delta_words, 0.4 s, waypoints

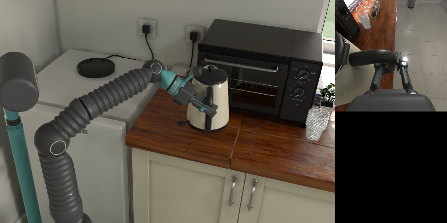R 168 732 1150, 85 50 -19, -22 0 -97, 22. Camera 1766, 2 54 84, 100 -3 0

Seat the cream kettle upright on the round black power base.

R left 139 up 6 away 70 tipaway 2 ccw 16 close 22
